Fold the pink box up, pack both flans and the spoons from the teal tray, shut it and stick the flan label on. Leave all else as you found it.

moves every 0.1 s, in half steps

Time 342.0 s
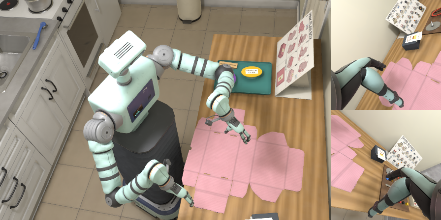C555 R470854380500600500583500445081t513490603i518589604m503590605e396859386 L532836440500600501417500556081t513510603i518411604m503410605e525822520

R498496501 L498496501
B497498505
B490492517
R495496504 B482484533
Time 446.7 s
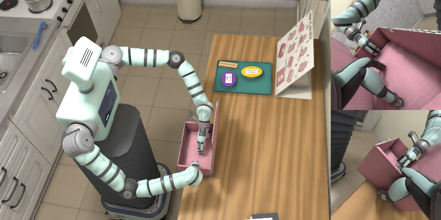C555 R483899428501600500518500598013t514528603i522553604m503554604e411858394 L493899467501600498518502598081t513510603i518411604m503410605e469813540

Rt499481502i499512501m500512502 Lm502509502
Rt499488501i497509500m500508501 Lt501500500
Ri497506501 Lm502509503
Ri497505500m500503500 Lt501499500
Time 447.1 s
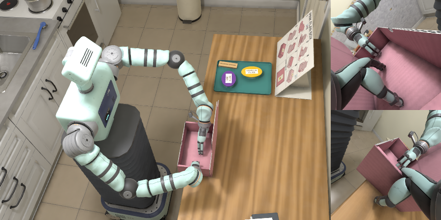C555 R483899428501600500518500598040t513512604i519565605m503565605e411858394 L493899467501600498517502598081t513510603i518411604m503410605e469813540

Ri497503500 Lm502510503
R498518498i497503500m500501500 Lt501498500
Lm502510502
Lt501498500
Lt500497501
Lt500497501
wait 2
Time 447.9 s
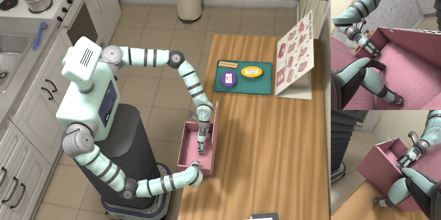C555 R483899428500600500518500598042t513512604i517567605m503566605e411858394 L493899467501600498517502598081t514507603i518411604m503410605e469813540

Ri500500501 Lm502511501
Lt499498500
Ri501500500
Ri501500500
hold
Ri501499500 Lm502511502
hold
Lt499498500
Ri501499500
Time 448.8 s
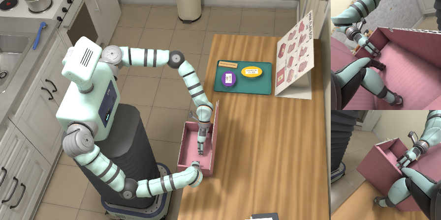C555 R483899428501600501518499598042t513512604i518567605m503566605e410858394 L493899467501600498517502598081t514507603i518411604m503410605e469812539

hold
hold
Ri501498500
Lt498498501m502512503
hold
hold
hold
Lm502512502
Lt499499500
hold
Ri500498500
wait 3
Lt500499500
hold
Lm502512501
Ri500497500
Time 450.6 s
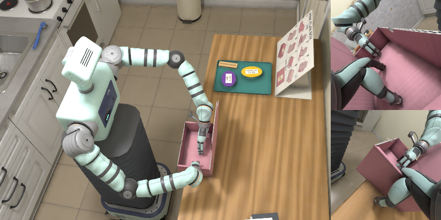C555 R483899428501600501518499598042t513512604i518566605m503566605e411858394 L493899467501600498517502598081t513507603i518411604m504410605e469812540

hold
Lt500499500
hold
hold
hold
Lm501511502
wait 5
Lt501499500
hold
Lm501510503
hold
hold
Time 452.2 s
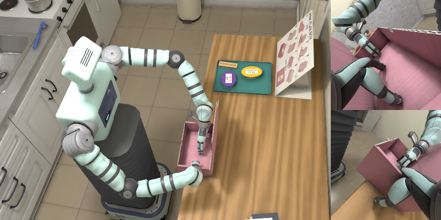C555 R483899428501600501518499598042t513512604i518566605m503566605e411858394 L493899467501600498518502598081t513506603i518411604m504411606e469812540

Lt500503501
Lt499504500
Lt499504500m501510502
Lt499503499
R497506496t500501500i500498500
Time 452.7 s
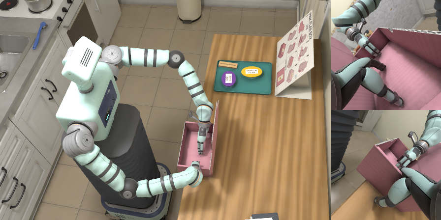C555 R483899428501600501518499598042t513512604i518566605m503566605e411858394 L493899467501600498517502598081t513510603i518411604m504411606e469813540

R497458496t500505500i500496500m500499500
R497404495t500507500i500497500m500498500 L496508503500500502500m501509501
R488378492t500504500i500499500m500499500e512466459 L491492496482492504500
R474382481502498500500t500497500i500504500m500502500e502466453 L490474490464484503500m500508501
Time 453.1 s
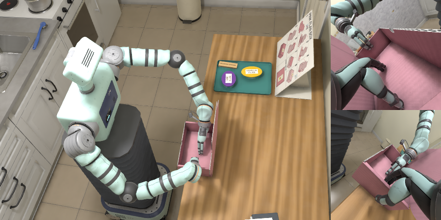C555 R483886426500600500518500598034t513517604i518562605m503565605e412854387 L493899467500600494517506598081t512513602i518411604m505415606e468814544

R448406454506496501500t499491500i500508500m500506500 L489464488456478503500m499497500
R424428428512494500500t499495500i500504500m500502500 L490466492460474502500t501498501m499492499
R412444412516494499500t500492500i500507500m500505500 L492478493474470501500
R411452404516494501500t500497500i500502500m500502500e418480431 L495490495488464500500m500495499
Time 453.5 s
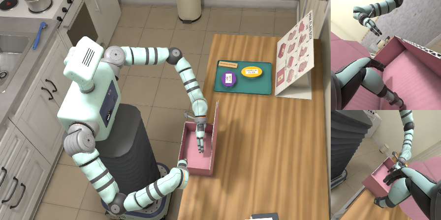C555 R471867415502600505515495599045t513511604i518568605m503569605e400848371 L491893464501594466499534594081t512511603i518411604m504414606e463823557

R414456401518494500500t500492500i500507500m500507500 L497496495494454499500m500498499
R417460403518496500500t500498500i500502500m500502500 L497500496498446500500
R417464405520498500500t500493500i500506500m500506500 L498500498498444500500
R425470413518498500500t500493500i500507500m500506500e423470465 L500500498500444498500
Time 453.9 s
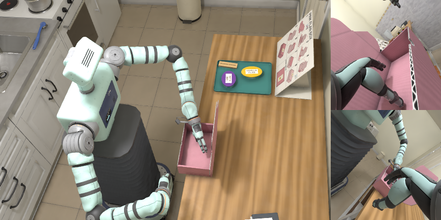C555 R450857391504598521512479597057t513505604i518574606m503574605e380842358 L492892462515593465461538584081t513510603i518411604m504411605e464820557

R453480451511498502500i500506500e460482484 L500500498502444500500
Re491494496 L502500500502446500500
L506500501500450500500
R501498504 L510500500500458500500
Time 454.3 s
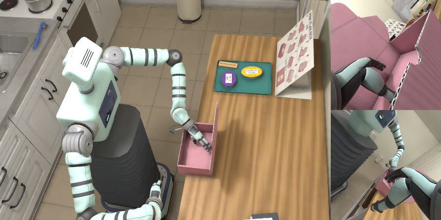C555 R444855385503597525512474596068t512498604i518580606m503579605e375840356 L493893462527593475431537562081t513510603i518411604m504411605e464823552

R498498502500500500500 L518500496502474498500
L527498494502488498500
L551496491e507490476
L569498490e510484469
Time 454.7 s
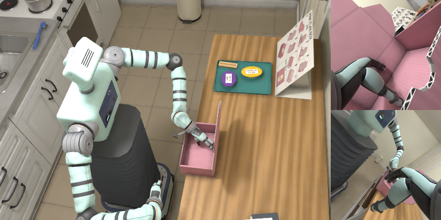C555 R444855385503597526512474596069t512498604i518580606m503580605e374840356 L500893461531593479424537553081t513510603i518411604m504411605e465825548

L560498492e507488474
L536482497498498502500e507480486
R498496502 L509430512499496513500m499499500e517436511
L483392526501492522500e519398533
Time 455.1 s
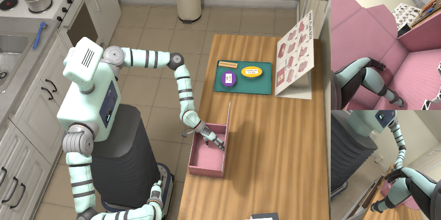C555 R444855384503597526512474596069t512498604i518580606m503580605e375840356 L509887460527594479422534552081t513510603i518411604m504411605e467817546

L469408537504488522500m500499500e511406532
L465444548510486516500
L467472556511486514500
L468490564513484512500
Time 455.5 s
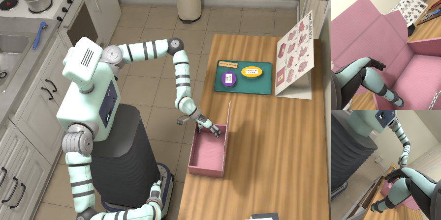C555 R444855384503597526512474596069t512498604i518580606m503580605e374840357 L502873470517598486413521545081t513510603i518411604m504410605e468802554

L469498576512482508500
L469500586512482508500e487478546
L469498596514482507500e483474548
L471498604514480507500e478472560
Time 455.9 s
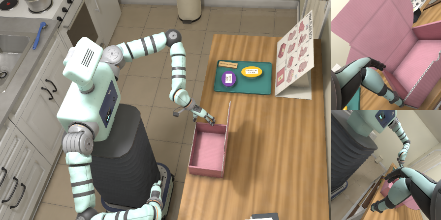C555 R444855385503597526512474596069t512498604i518580606m503580605e375840356 L496873488513599497407513534081t513510603i518411604m504410605e465797564

L471498614514478507500e470478563
L473498624514478507500e462474571
L472500632514478507500
L474498638514476507500
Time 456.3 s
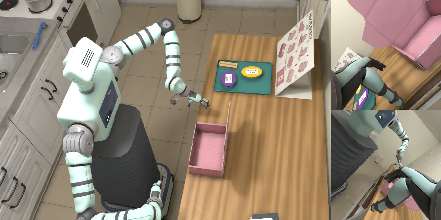C555 R444855385503597526512474596069t512498604i518580606m503580605e375840356 L490873515507599507402506519081t513510603i518411604m504410605e456792580

L476498640513476505500
L476500642513476505500e429474570
L478498641513478503500
L478498641513478503500
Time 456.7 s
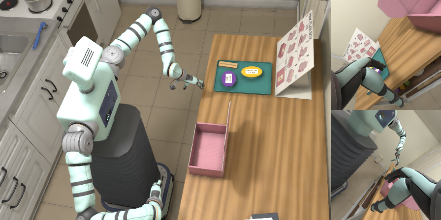C555 R444854385503597526512474596069t512498604i518580606m503580605e375840357 L486873542503599516400502504081t513510603i518411604m504410605e440787596

L478500641513478503500
L483498626511480502500
L489498574506488501500
L497498523504496501500
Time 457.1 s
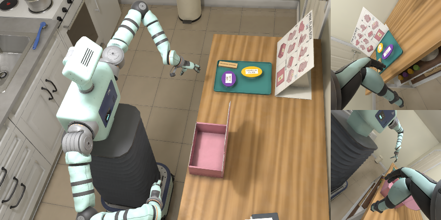C555 R444854385503597525512474596069t512498604i518580606m503580605e375840357 L482873571498597523401500489081t513510603i518411604m504410605e425784605

hold
L500496498
B501501499
B505508493
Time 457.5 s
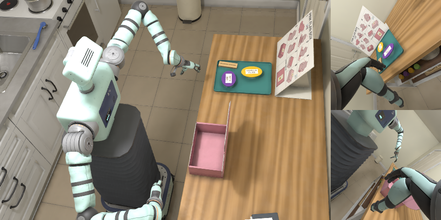C555 R444855385503597526512474596069t512498604i518580606m503580605e375840357 L483873571497597524401500489081t513510603i518411604m504410605e425784605

B512519482
B520530470
B527539461
B531545456
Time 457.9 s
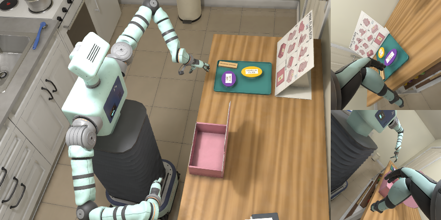C555 R445854389506597525520474595069t512498604i518580606m503580605e375840367 L499873571500597525400501497081t513510603i518411604m504410605e446784610

B532547455
B530546456
B526540461
B521531470
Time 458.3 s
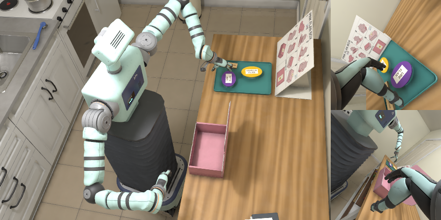C555 R452854397508597524532475591069t512498604i518580606m503580605e377840384 L529874571502597524401500510081t513510603i518411604m504410605e480784615

B513519481
L490492494 B505508492
hold
hold
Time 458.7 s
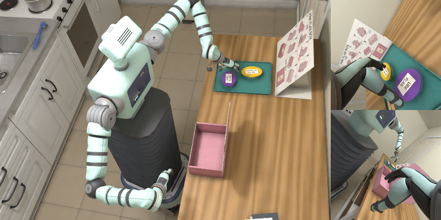C555 R452855398509597524535474590069t512498604i518580606m503580605e377840388 L536873569503597524401500514081t513510603i518411604m504410605e489784616

hold
hold
hold
hold
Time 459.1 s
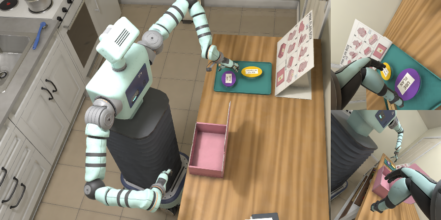C555 R452855398509597524535474590069t512498604i518580606m503580605e378840388 L536873569503597524401500514081t513510603i518411604m504410605e489784616

hold
hold
hold
Li500499500
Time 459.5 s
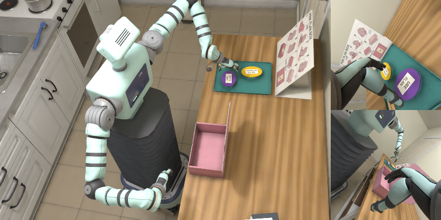C555 R452855398509597524535474590069t512498604i518580606m503580605e378840388 L535873569504597524401500514081t513510603i518411604m504410605e488784616

Lt500503499i500495498m500498499
Lt500510495i500488494m500492496
Lt498516491i500485491m500485491
Lt500517488i500485489m500484489
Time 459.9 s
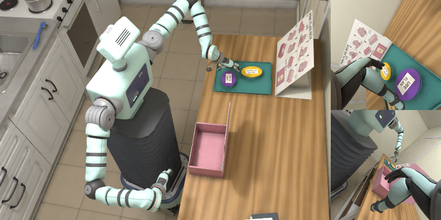C555 R452855398509597524535474590069t512498604i518580606m503580605e378840388 L536873569503597524401500514081t512519599i517403601m504403601e489784616

Lt500512490i500487489
Lm500492493
hold
hold
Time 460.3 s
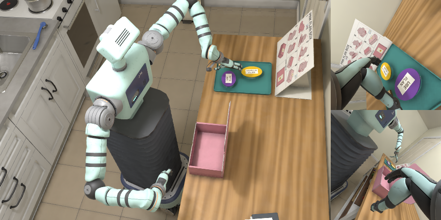C555 R452855398509597524535474590069t512498604i518580606m503580605e378840388 L535873569503597524401500514081t512531590i518390590m504390591e489784616

L499512503500502500500t500498502i500504503m500504503
L500526504500504500500t500492507i500510508m500511508
L503528505500504500500t500489508i500512509m500512509
L504528507500504500500t500490507i500508506m500507506
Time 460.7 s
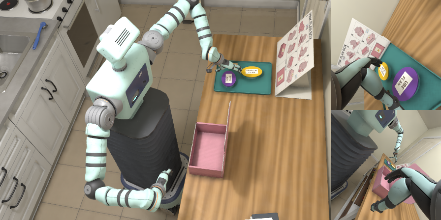C555 R452855398509597524535474590069t512498604i518580606m503580605e378840388 L536878569504597524401500516081t512525595i517398596m504398598e490786615

L501530506499504498500i500506503m500505503
L501532506499504498500t500498502i500502501m500501500
L500540504t500496501i500509504m500506502
L498548501t500503498i500500501m500501501
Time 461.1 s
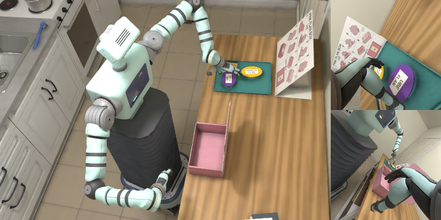C555 R452855398509597524535474590069t512498604i518580606m503580605e378840388 L537886571505597524402500518081t513518599i517404600m504403600e493790613

L498546501t501500500
L498538501t500492503i500504501m500502501
L497530499t500500501i500499499m500499500
L498522501t500501500
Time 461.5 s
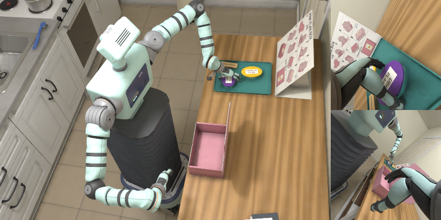C555 R452855398509597524535474590069t512498604i518580606m503580605e378840388 L537896570505597524402500518081t513514601i517408602m504405602e497796610

L498510501
Lt500501499
hold
Lt500495502i500502501m500503502
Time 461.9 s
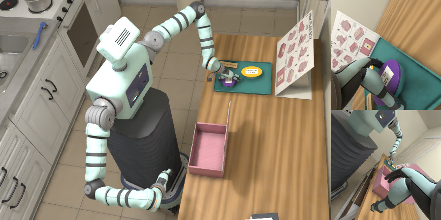C555 R452855398509597524535474590069t512498604i518580606m503580605e378840388 L537898570505597524402500518081t513517600i518404600m504403601e497797610

Lt500490505i500507505m500509504
Lt500489505i500510506m500513504
Lt500489503i500511504m500513502
Lt500494501i500512502m500511500
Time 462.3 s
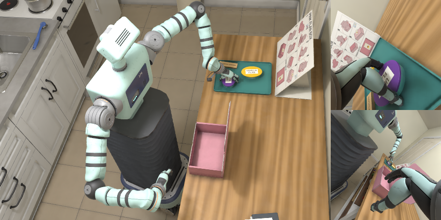C555 R452855398509597524535474590069t512498604i518580606m503580605e378840388 L537897570505597524402501519081t513509604i518411604m504417605e497797610

Lt500501499i500501500m500501500
Lt500487503i500506502m500501501
Lt500472503i500513503m500505501
L498494501t501460501i499523503m500511500
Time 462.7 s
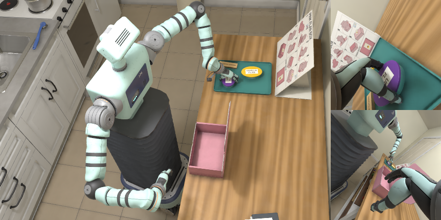C555 R452855398509597524535474590069t512498604i518580606m503580605e378840388 L536897570505597524402501519077t513505605i518413605m504418606e497797610

L498476501t501463501i499525504
L500452500t502461499i499528502m500516498e488464508
L498424501
L498412501
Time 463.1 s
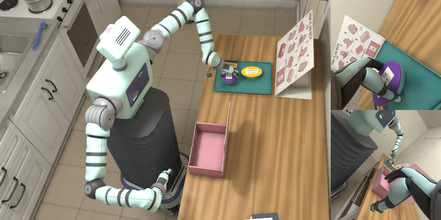C555 R453855398509597524535474590069t512498604i518580606m503580605e378840388 L537885570505597524402501518074t513504605i518416605m503419606e494790612

L496440502
hold
L500496500
hold
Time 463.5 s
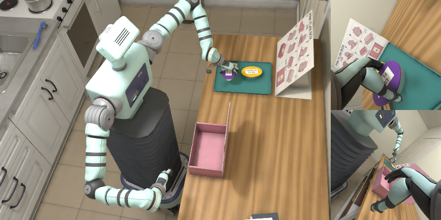C555 R452855398509597524535474590069t512498604i518580606m503580605e378840388 L536881570505597524402501519073t513504605i518417605m503419606e491786615

hold
hold
L487494478500524500500
L477492453500550500500
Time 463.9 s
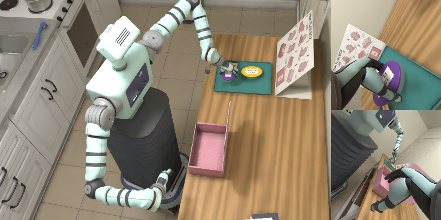C555 R452855398509597524535474590069t512498604i518580606m503580605e378840388 L536881568506597524403500526073t513504605i518417605m503419605e491786615

L474490442500558500500
L473490435500558500500
L472490429498556501500t500461499i498524502
L470488426498554501500
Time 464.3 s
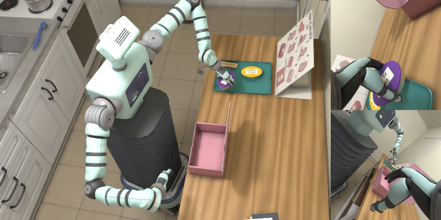C555 R452855398509597524535474590069t512498604i518580606m503580605e378840388 L530879552516597518426500568074t513504605i518417605m503419605e491787614

L468486420500552500500
L467486418500550500500e529498472
L465484415498550501500e534498461
L464484413498548501500e538496455
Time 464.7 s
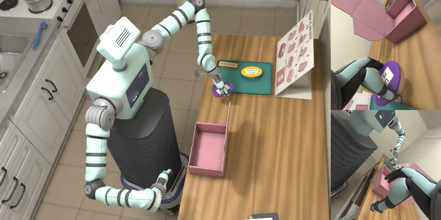C555 R452855398509597524535474590069t512498604i518580606m503580605e378840388 L524877536521597512453499588074t513504605i517416605m503419605e497787608

L465482410498546501500e542496444
L462482409498546501500e543494437
L459480402497548499500e544490423
L455476395499548498500
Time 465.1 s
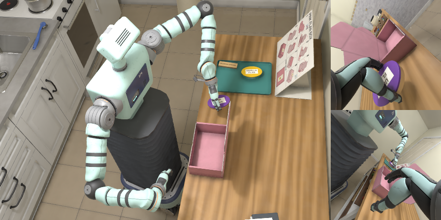C555 R452855398509597524535474590069t512498604i518580606m503580605e378840388 L515874512524597502492500600074t513504605i517416605m503419605e507785594

L457480390500540500500
L465484383498528501500
L470490379498520501500
L471496374498514501500
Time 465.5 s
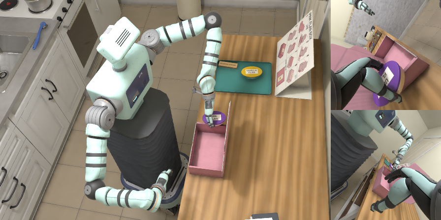C555 R452855398509597524535474590069t512498604i518580606m503580605e378840388 L508872485524597498512499599074t513504605i517416605m503419605e515783569

L474498370498510501500e506504361
L475498372500506500500e491498364
L474498379497506499500t500461499i499523502m502515499e480500374
L476504392497504499500e475510394
